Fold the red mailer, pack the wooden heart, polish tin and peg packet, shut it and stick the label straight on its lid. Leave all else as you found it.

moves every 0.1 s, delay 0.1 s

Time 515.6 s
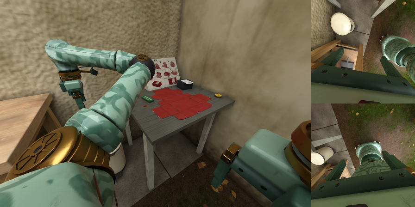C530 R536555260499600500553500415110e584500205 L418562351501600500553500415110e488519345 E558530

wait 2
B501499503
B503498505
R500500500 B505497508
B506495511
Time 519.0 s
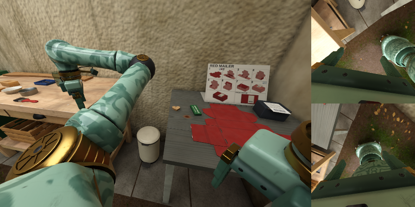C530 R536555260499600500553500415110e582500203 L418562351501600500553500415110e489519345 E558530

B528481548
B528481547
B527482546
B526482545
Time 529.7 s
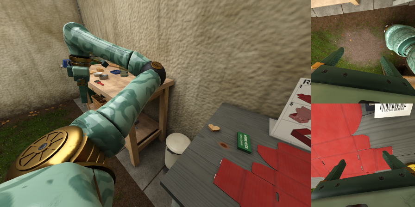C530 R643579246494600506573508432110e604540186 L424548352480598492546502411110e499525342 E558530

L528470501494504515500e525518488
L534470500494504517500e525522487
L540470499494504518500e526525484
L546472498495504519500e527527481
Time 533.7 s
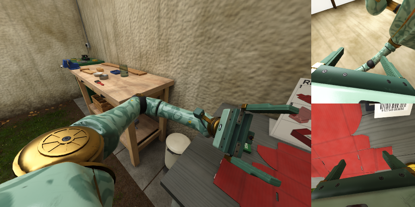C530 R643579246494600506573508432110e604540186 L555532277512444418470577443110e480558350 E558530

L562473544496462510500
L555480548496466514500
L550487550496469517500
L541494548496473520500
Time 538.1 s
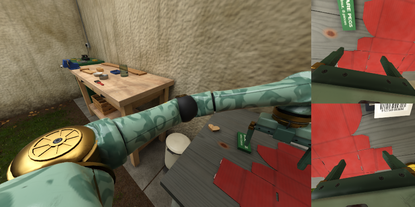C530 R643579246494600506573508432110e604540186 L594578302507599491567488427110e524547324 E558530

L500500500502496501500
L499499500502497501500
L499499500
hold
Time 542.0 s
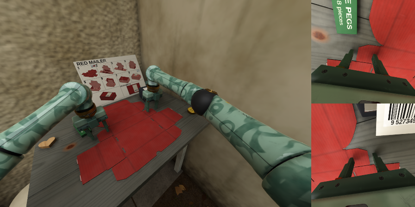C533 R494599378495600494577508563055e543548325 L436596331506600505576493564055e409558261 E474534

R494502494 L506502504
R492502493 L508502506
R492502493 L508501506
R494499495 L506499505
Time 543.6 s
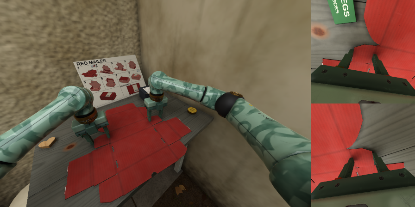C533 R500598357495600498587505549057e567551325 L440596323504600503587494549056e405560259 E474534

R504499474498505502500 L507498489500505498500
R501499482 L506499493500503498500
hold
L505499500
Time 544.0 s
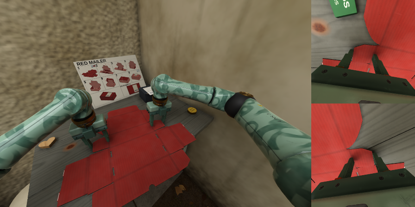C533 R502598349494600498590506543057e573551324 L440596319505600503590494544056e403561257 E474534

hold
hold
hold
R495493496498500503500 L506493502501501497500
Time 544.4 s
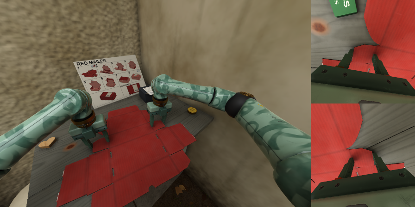C533 R503598348494600497590506543057e574550324 L440596319505600503590494544056e403561257 E474534

R493487495498500504500 L508487503502501495500
R491483494497500505500 L510482504503500494500
R489483493497500506493 L512482504503500494493
R487484493496500507500 L514484505503500493500
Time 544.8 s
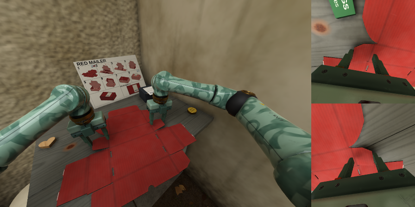C533 R502594348492600496590509542057e574549324 L441592320508600505590491543057e402559257 E474534

R485487491496500507500 L516487505502500493500
R483491491496500507500 L517491506502500493500
R482493490496500507494 L519492507503500493494
R481497490496500507500 L519496507503500493500e509509504
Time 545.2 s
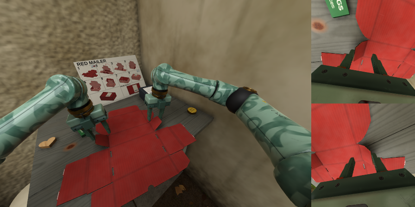C533 R498587347486599494589516542051e573546325 L445585322514599507589485543051e403556259 E474534

R482501491496500506494 L518500507502500493494
R483505491496500507500 L518504507502500492500
R483508491495500508500e497516500 L518507508503500491500
R483512491495500508500 L518511508503500492500
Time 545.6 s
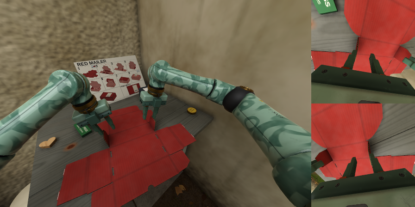C533 R491584344478597490588524541040e570546326 L451582325521597511588476542040e407557261 E474534

R484515492496500507500 L518514508503500492500
R487519493497500506500 L515519506502500493500
R489520495497500505500 L511522505502500495500
R492514496498500504500 L508514503502500496500
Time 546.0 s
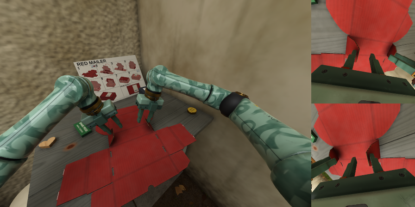C533 R485588340469594485585534540040e569552325 L458585328531594515585466541040e410563261 E474534

R497515497499500503500 L504515500502500497500
R500516499 L500517499500500499500
R502515501500500499500 L498516499500500501500
R502511501 L498511499
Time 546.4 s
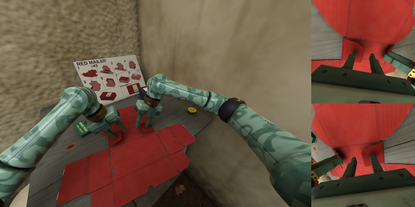C533 R483594339465592483584539539040e569557324 L460592329535592517583461540040e411569259 E474534

R501507500 L499506499500500501500
hold
R502503500500500499500 L499503499
R506492502501500497500 L494492497498500503500
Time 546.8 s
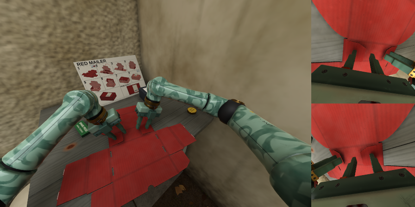C533 R483596339466593484584537539040e569558324 L460594329534593517584462539039e411570259 E474534

R512480505503500495500 L488479494497500506500e494481505
R519469508504500492500 L481469490496500508500e490471504
R525468509504500490505 L478467486495500509505
R523468503505500490500 L483467484495500510500
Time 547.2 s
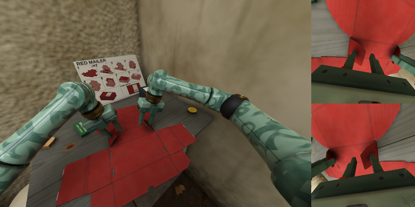C533 R488589341473595487586530541040e570551325 L456587326527595514586470541040e409563260 E474534

R517471495504500491500 L492469484495500509500
R509481493502500494500 L498480489
hold
hold
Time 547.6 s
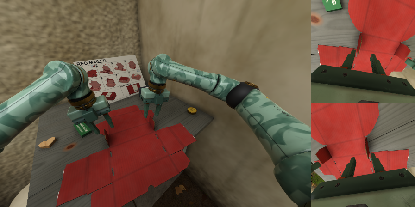C533 R495578341484598493589518542045e571541325 L451576321516598508589482542045e404550260 E474534

R500500500
L501499499500500501500
hold
hold
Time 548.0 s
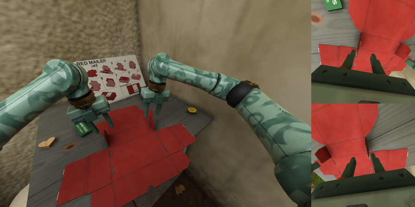C533 R495578341485599492589517542045e571541325 L451576321515599508589483543045e405549260 E474534

hold
hold
R500500500
Re499500498 L500500500e503502498
Re500498497 Le505501497
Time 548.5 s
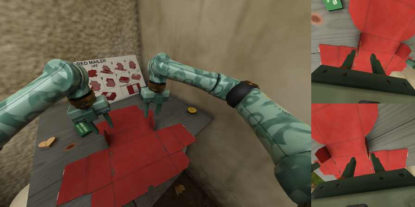C533 R495578341485599492589517542045e571541325 L451576321515599508589483543045e405549260 E474534

R500500499e500496495 L500500499e505498495
Re500496495 Le505497494
Re500494494 L500501500e506496494
Re500493493 Le508496493
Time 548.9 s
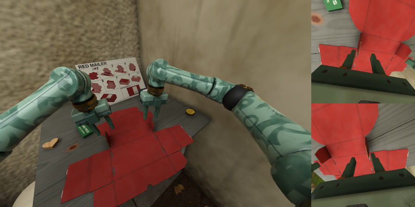C533 R493584344485599492589517542045e570545326 L450582324515599508589483542045e405554262 E474534

Re499492492 Le509495492
Re499491492 Le509494491
R500500500e499491492 L501501498e509493491
Re499490492 Le509492491
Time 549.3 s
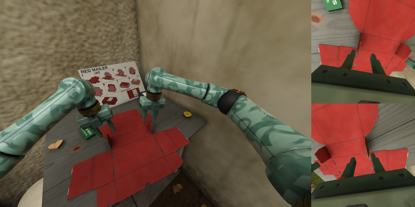C533 R491593348485599492589517542045e567550327 L448590328515599508589483542045e407560263 E474534

Re499490491 L500500499e510491491
Re498490491 Le510490492
R500499499e498490491 Le510490492
R500499500e498489491 Le510490492
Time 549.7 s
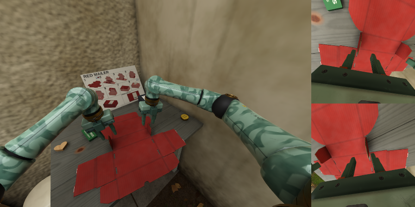C533 R489602353485599492589517542045e564555328 L446600332515599507589483543045e409566264 E474534

Re498489492 L500499499e510489493
Re498490492 Le509489493
Re498491493 Le508489494
R500499500e498492494 Le506491495
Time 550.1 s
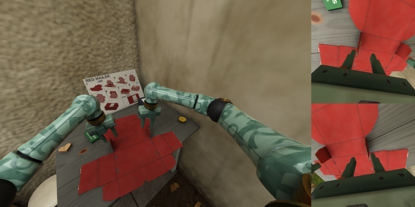C533 R488611356485599492589517542045e561560328 L444609336515599507589483542045e412570264 E474534

R500498500e499493495 Le505492496
Re499494496 L500498499e504493497
Le503495498
hold
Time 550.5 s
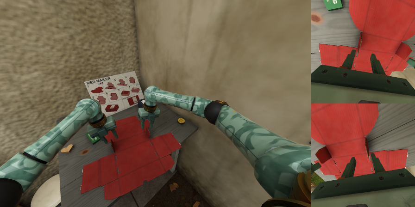C533 R487616358485599492589517542045e559562328 L443614338515599508589483542045e413572265 E474534

hold
hold
hold
R500498499
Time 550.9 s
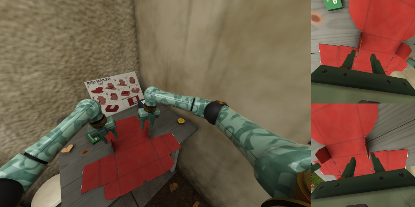C533 R487617358485599492589517542045e559562328 L443614338515599508589483542045e413572264 E474534

hold
R502499495500500499517 L502499496500503501500
R509500482498500496500 L505500484502511504500
R514501469496500493528 L509500471503519508503
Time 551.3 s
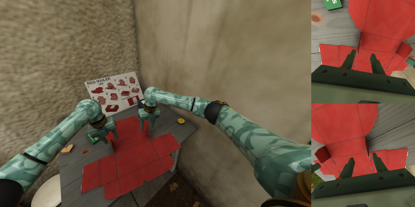C533 R487616357486599492589516542062e560562328 L443614336514599508591484539045e413572264 E474534

R513504464494499491500 L510499465503522509500
R509509468494499490511 L510499465503523510500
R501515477495499491500 L510500466503524510500
R494518486495499492509 L511500466503524510500
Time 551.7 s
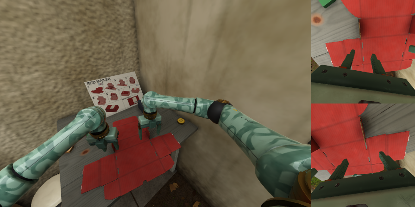C533 R492619344499599485591508542093e562561328 L447614323503599511600496508048e407576259 E474534

R490519491496500493500 L512500466503524510500
R489519494496500494509 L512501467502524510503e494504492
R489519495497500495500 L514503470502523510500
R490517496497499495500 L517505473503524510497
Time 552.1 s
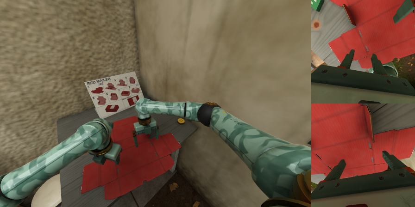C533 R488628341508597479591501542110e553564328 L452615309493598516596511474051e402578255 E474534

R494509497 L520507477503524510500
L522509481503523510500
L527512485503523510497e517514503
L528515488503523510494
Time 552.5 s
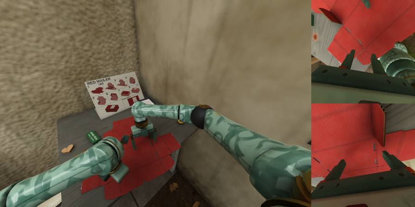C533 R486631340512597477590499543110e546566326 L461618300485596525579526445045e405580254 E474534

L529516490503523509500
L529516491503523509500
L530515490503523509500
L526513492503520508500
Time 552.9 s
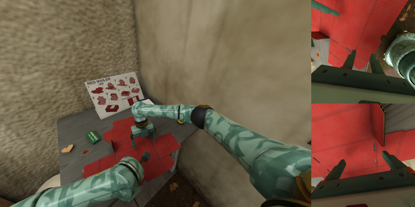C533 R486631340512597477590499543110e546566326 L473625296482592535552539424042e414587255 E474534

L516508495502512505500
L505502498501504502497
R500500500 L500499499501500500497
hold
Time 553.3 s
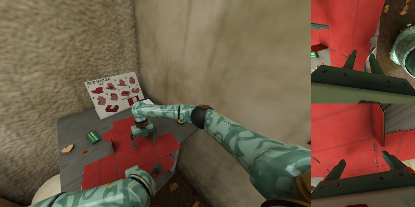C533 R486631340512597477590499543110e546566326 L479628295481590540538544418039e419590256 E474534

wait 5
L500500500
hold
L500500500
L500500500
hold
hold
R500506499 L501507499
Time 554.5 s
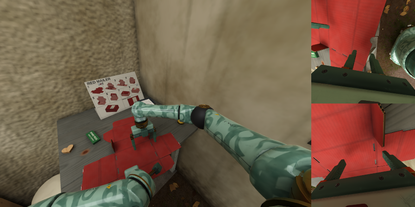C533 R486631340512597477590499543110e546566326 L479628295482590540538544419039e419590256 E474534

R500516499 L501518500
R501518499 L500523502
R501513499 L498520506
R500507499 L496513508
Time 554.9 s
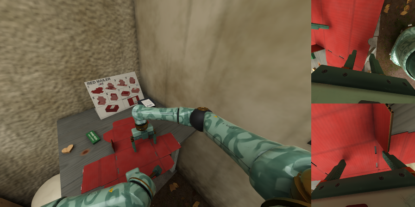C533 R486636339512597477590499543110e546568325 L479634295481590540538544419039e419593254 E474534

R500505499 L496506508
L496497507
L497489505
L498484504499500500500
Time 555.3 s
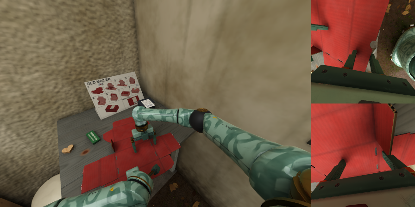C533 R486638340512597477590499543110e545569326 L477637299482590540538544419039e419593253 E474534

R501505499500500500500 L498482506
L497481508500500499500
L495480512500500499500
L494481515
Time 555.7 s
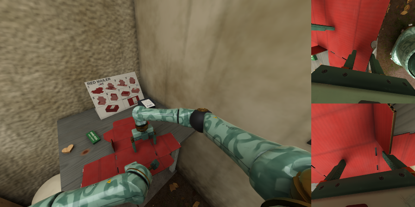C533 R486637340511597478591499542110e546569326 L476631300482591538538542418040e418590256 E474534

L493483517500500500500
L492484519
L491486521e499494504
L490490522502499501500
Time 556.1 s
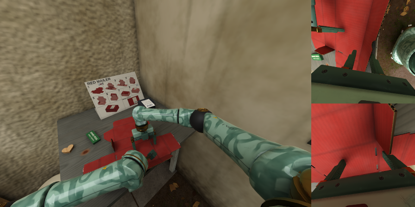C533 R486638340511597478591499542110e546569326 L474624305483591537538541417039e416585259 E474534

L489493523503499501500
L489497523504500502500
L489501523505500502500
L489505521505500502500
